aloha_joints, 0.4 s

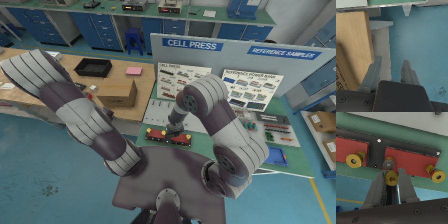R joints -44 20 33 114 -2 13 -156, 275 16 936, 0 -1 -100, 37 -93 1, 25. L joints 54 34 -8 138 -146 -19 -11, 269 411 989, 15 -10 -98, -96 23 -17, 39. Torso joints 778. Base. Camera 9 14 1639, 52 9 -85, 16 -99 0
[0.946, 0.597, -0.147, 2.408, -2.552, -0.328, -0.183, 0.42, -0.764, 0.352, 0.581, 1.989, -0.039, 0.222, -2.723, 0.27, 0.778, 0.000, 0.000, 0.000]

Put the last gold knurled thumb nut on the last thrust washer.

[0.947, 0.597, -0.147, 2.408, -2.550, -0.328, -0.186, 0.42, -0.778, 0.352, 0.586, 1.993, -0.031, 0.209, -2.751, 0.20, 0.778, 0.000, 0.000, 0.000]
